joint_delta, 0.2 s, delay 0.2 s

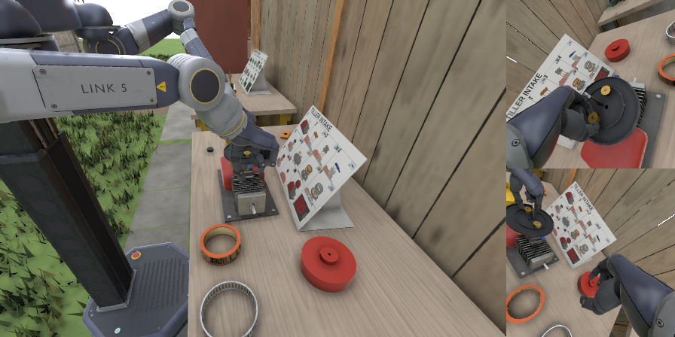R joints 81 101 -94 108 98 -46 2, 464 -291 324, 0 1 -100, 91 42 0, 22, tips 15 21 124, 15 72 126, 6 44 74, -10 40 66, -21 39 59. L joints 28 104 -122 99 67 -27 53, 504 46 221, 0 1 -100, -79 61 1, 7, tips 14 -31 124, 16 -64 125, 6 -43 71, -10 -40 63, -21 -39 57. Torso joints 632. Base. Camera 380 -688 606, 18 81 -56, 98 -21 1

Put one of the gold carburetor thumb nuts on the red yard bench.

R500499499499499501499499t500501500i500500500m500500500r500500500l500500501 L417437568514360140964493t502484495i502515495m500500496r500499496l500500497 T501 B500500500
